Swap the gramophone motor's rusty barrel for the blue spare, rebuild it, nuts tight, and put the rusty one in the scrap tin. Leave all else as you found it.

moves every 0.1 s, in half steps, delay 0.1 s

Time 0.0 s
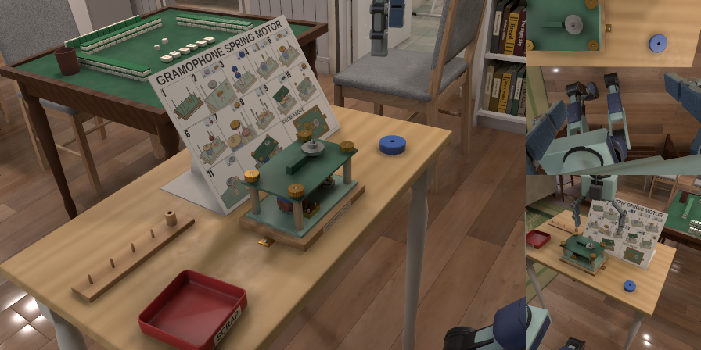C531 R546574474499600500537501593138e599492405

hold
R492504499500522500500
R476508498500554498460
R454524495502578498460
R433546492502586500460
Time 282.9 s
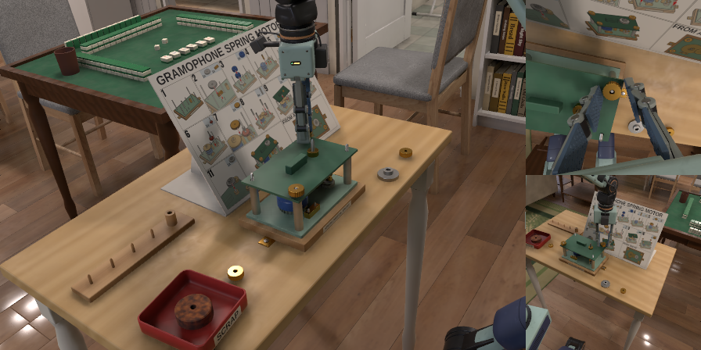C531 R509618486500600500506500600037e560507428

R500500500498380500500
R500500500498382500500
R500502500498380500500
R500500500500380498500
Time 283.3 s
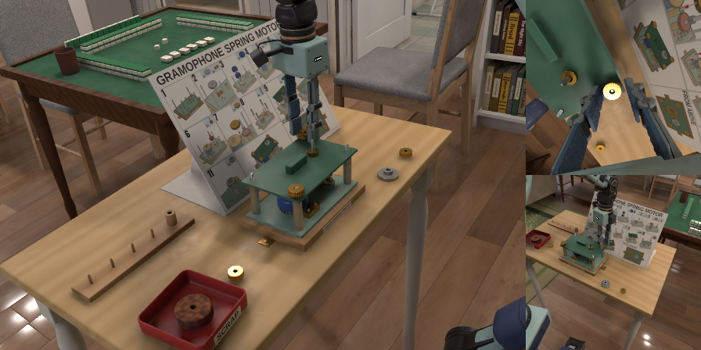C531 R509618486500600500426500567037e563507432

R500500500500380498500
R500500498498388500481
R500502500498430500500
R500500500500480500500
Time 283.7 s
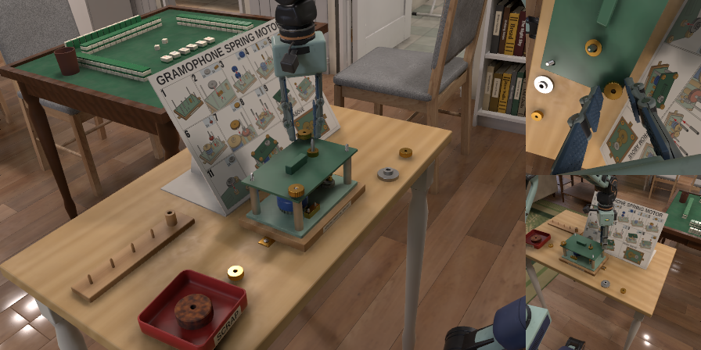C531 R509618486500600500400500490034e567507436

R498500498500544500500
R502500500500596500500e481500479
R500500500502616500500
R500500500502620500492
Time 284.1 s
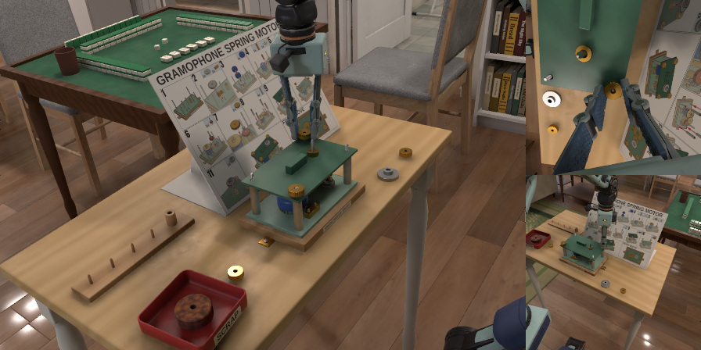C531 R509618486500600500405500532025e566507435

R500500500502620502500
R498498500502618502500
R498498502502620502500
R498498502502620500500
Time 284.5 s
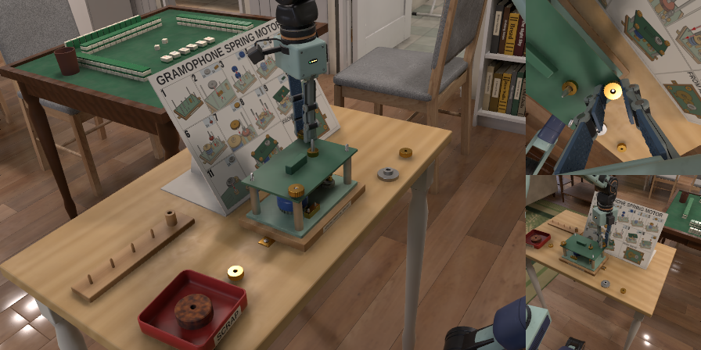C531 R509618486500600500466500594025e562507431

R498498502502620500500
R498498504504618502500
R498498504504620502500
R498498504504622500500
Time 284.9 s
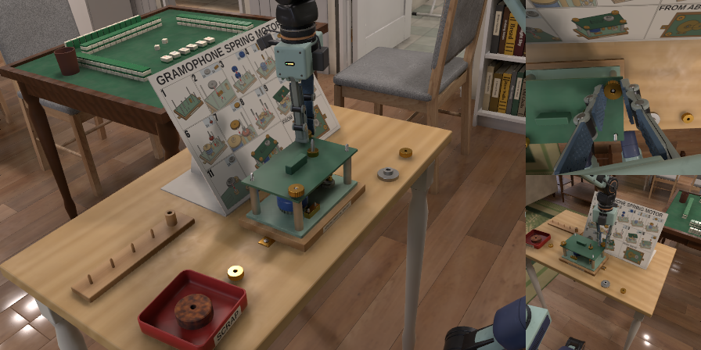C531 R509618486500600499552501586025e558508427

R498498506504622500500
R498496506504620500500
R501496508504620500500e472510472
R501496508504622500500
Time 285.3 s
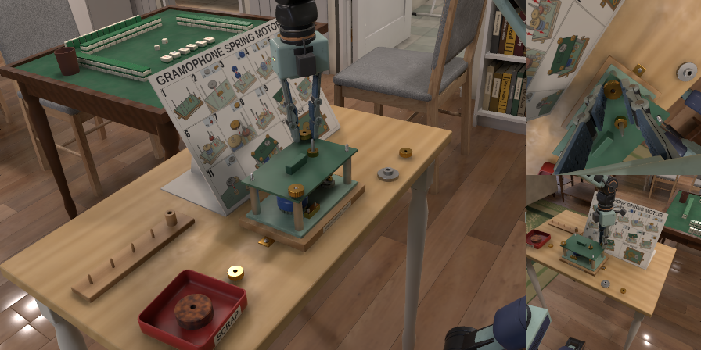C531 R508619485500600499599500511025e553509422

R503496508504620500500
R503496508504620500500
R503496508504620500500
R505496508504622500500
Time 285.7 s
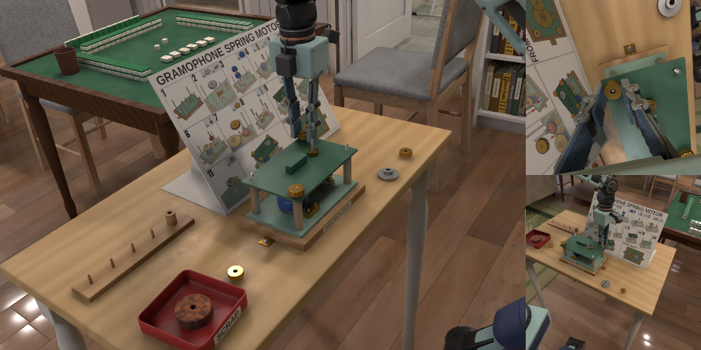C531 R508619486499600499571499430025e548512417

R504494506504620500500
R504494506504620498500
R504494506504620498500
R506494506504612500512
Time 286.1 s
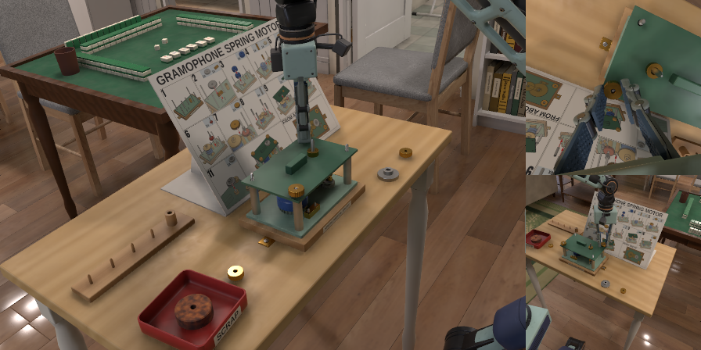C531 R508619486500600499489499401025e542515413

R506494504504570500500
R504496502502526498500
R500502500500506498500
hold
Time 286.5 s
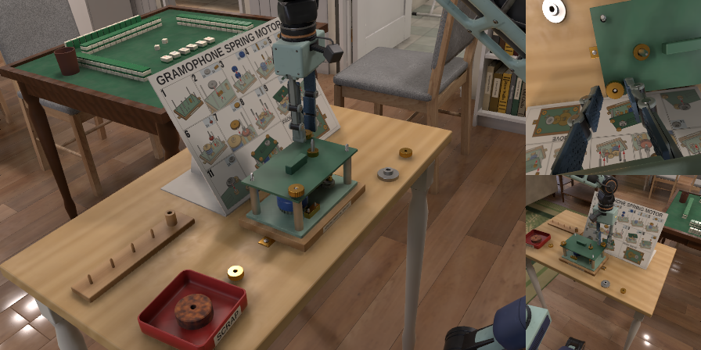C531 R509618486500600500448500415037e538518409

R500500500
hold
R500500500500490500500
R500500500500450500500e508494505
R500500500500406498500
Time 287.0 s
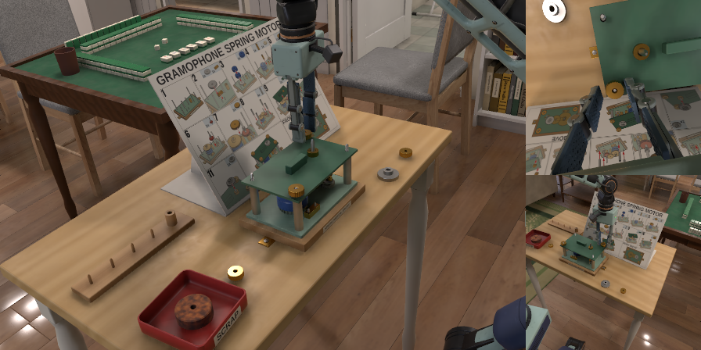C531 R509618486500600500450500413037e538518409

R502500500500384498500
R500500500498380500500
R500500500498382498500
R500500500498380498500
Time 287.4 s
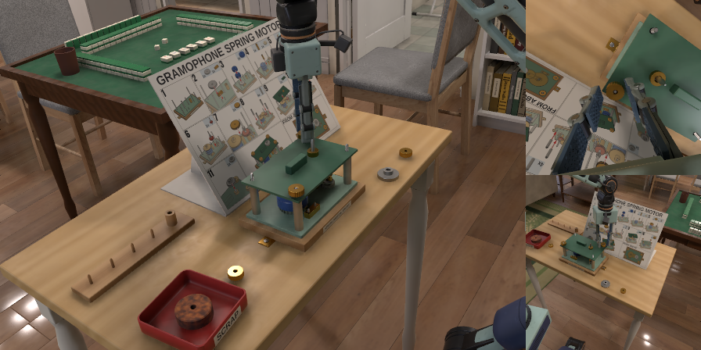C531 R509618486500600500526500404037e544514413

R500500500498380500500
R500500500498380500500
R500500500498382498500
R498502500498380498500e519490517
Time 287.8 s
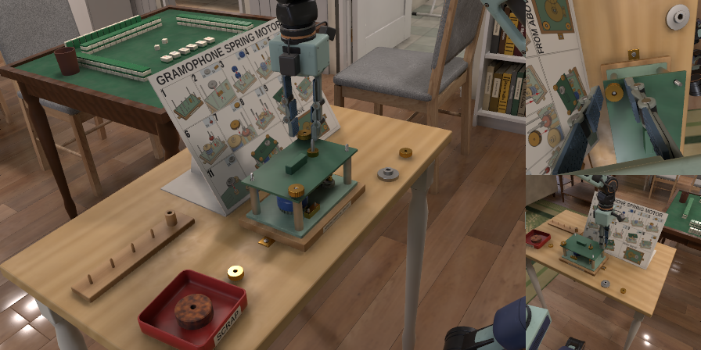C531 R509618486500600500592500461037e550511419

R500502500498380500500
R500500498498382500500
R500500500498382500500
R500500500500380500500
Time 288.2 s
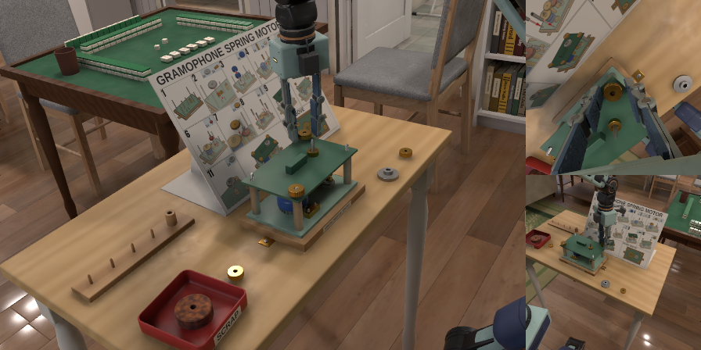C531 R509618486500600500588500548037e554508423

R500500500500380500500
R500500500498380498500
R500500500498382498500
R500502500498380500500
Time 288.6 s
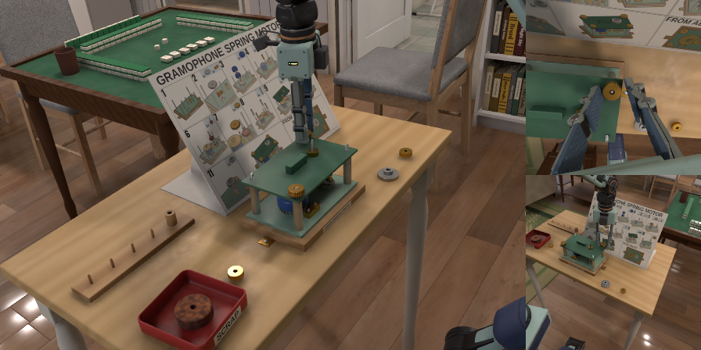C531 R509618486500600500518500598037e559507428

R500500500498382500500e515498513
R500500500500380500500
R500500498500380500500
R500500500498380498500
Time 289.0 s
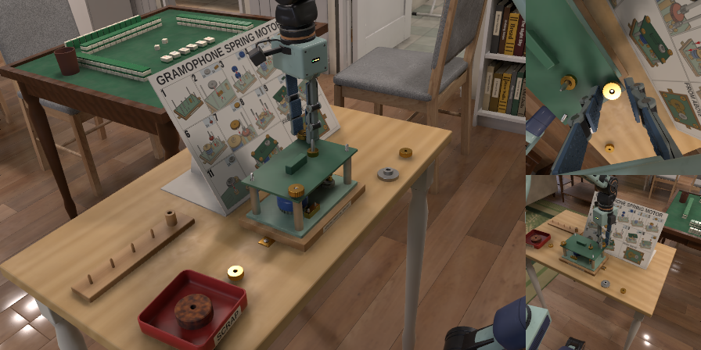C531 R508618486500600500434500575037e563507432

R500502500498380498500
R500502500498388500481
R500500500500430500500
R500500500500482500500
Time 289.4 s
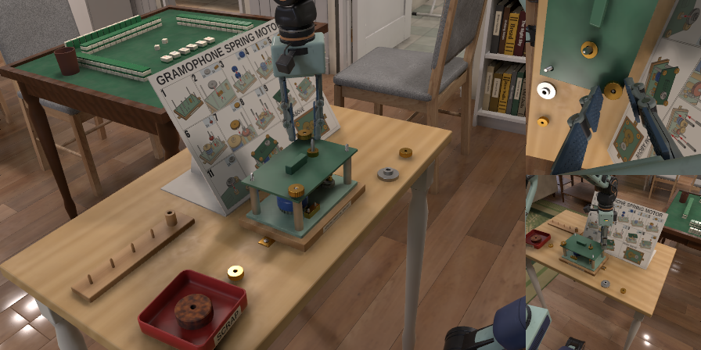C531 R509618486500600500400500497036e567507436

R500500500500544500500
R500500500500594502500
R500500500502616500500
R500500500502620500492
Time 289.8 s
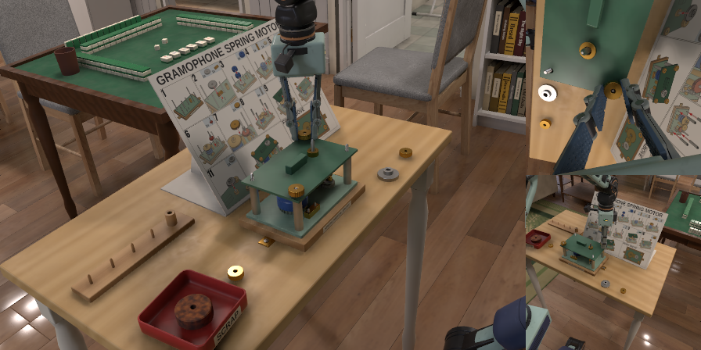C531 R509618486500600500402500521025e566507435

R500500500502620500500
R498500500502618500500
R498498500502620502500
R498498502502622502500
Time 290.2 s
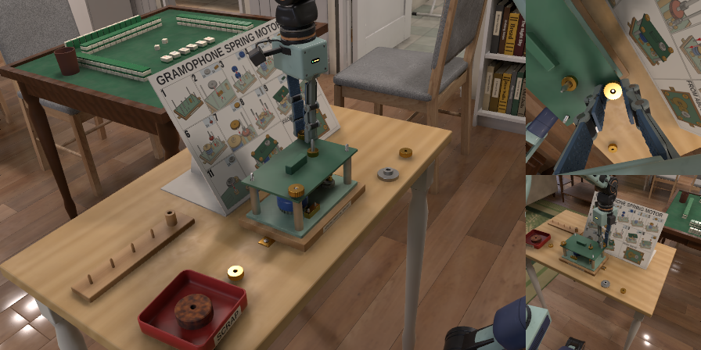C531 R509618486500600500455501589025e562507431

R498498502502618500500
R498498504504618500500e474504474
R498498504504620500500
R498498504504620500500
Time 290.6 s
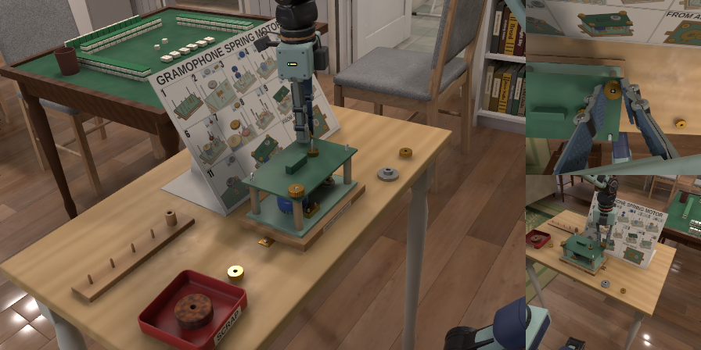C531 R509619486500600499543501590025e558508427

R498498506504618500500
R498498506504620500500
R500498506504622500500
R501496508504620500500
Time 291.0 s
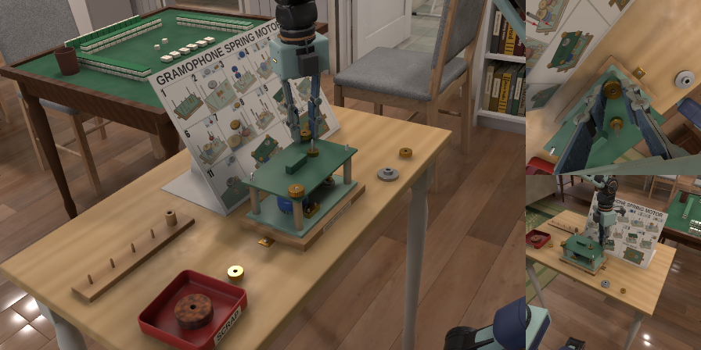C531 R509619485500600499597500523025e553509422

R503496508504620500500
R503496508504620500500
R503496508504622500500
R505496508504622500500e468520470
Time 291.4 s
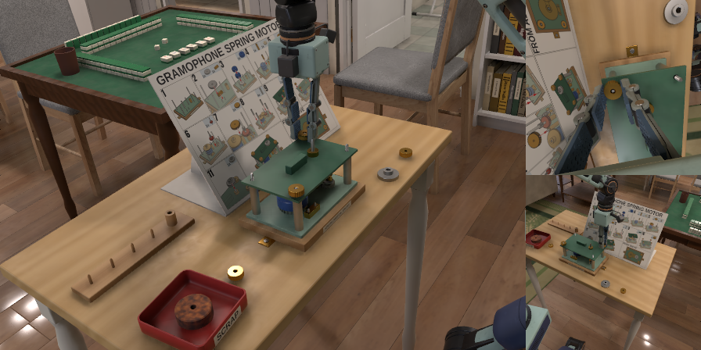C531 R508619485500600499579499438025e548511418

R504496506504620500500
R504494506504620498500
R504494506504622498500
R504494504504612498512
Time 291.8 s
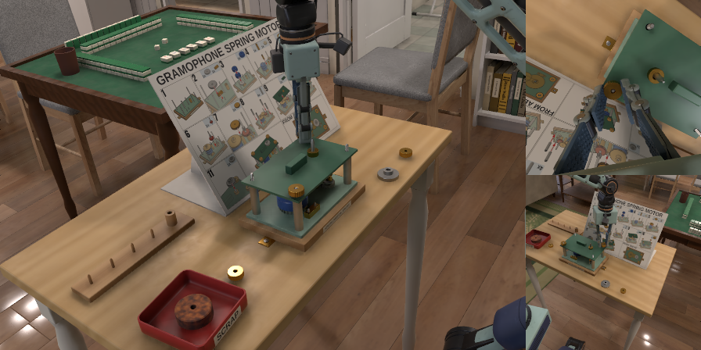C531 R508619486499600499501499400025e541516412

R504494504504570500500
R504494504504518500500
R502500500502456498500
R502502500500406498500
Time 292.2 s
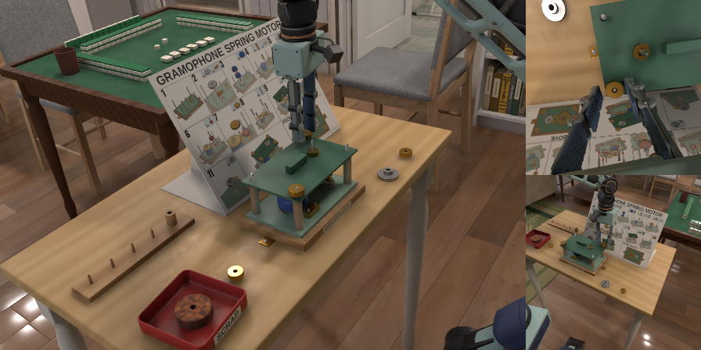C531 R509618486499600500450500413037e538518409

R502502500498384498500
R500502500498382498500
R498502498498380498500
R500500500500380500500e523484518
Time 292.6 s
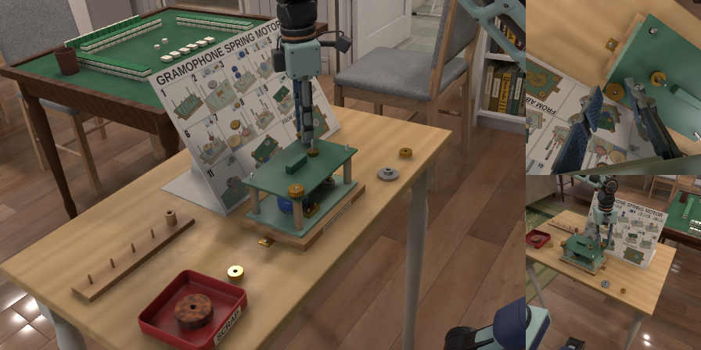C531 R509619486500600500526500403037e544514414

R500498500500380500500
R500500500498380498500
R500500500498380498500
R500502500498382500500
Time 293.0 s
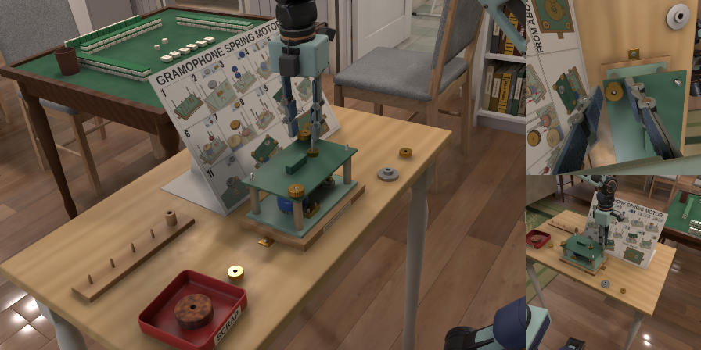C531 R509618486500600500592500461037e549511418

R500500500498380500500
R500500500498380498500
R500500500500382498500
R500500500500382500500
